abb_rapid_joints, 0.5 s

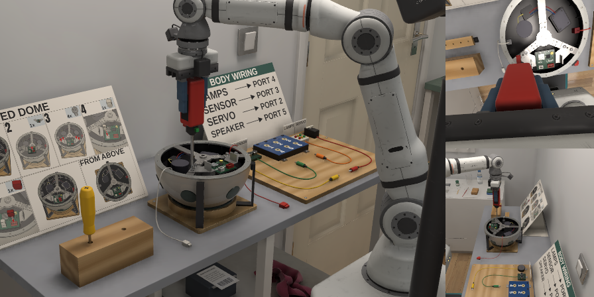R joints -30 13 78 0 90 -145, 490 250 299, 0 -1 -100, -8 -100 1, 42. Torso joints 387. Base. Camera -587 1224 795, 65 -65 -38, -70 -72 3
MoveAbsJ [-30.4,13.0,77.6,-0.4,89.6,-145.0], vmax, fine, tool0;
g_MoveTo 41.9;
Set_torso [387.1];
Set_base [0.0,0.0,0.0];

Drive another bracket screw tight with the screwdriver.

MoveAbsJ [-28.0,12.9,76.7,-0.4,90.4,-147.5], vmax, fine, tool0;
g_MoveTo 32.2;
Set_base [0.1,0.0,0.0];
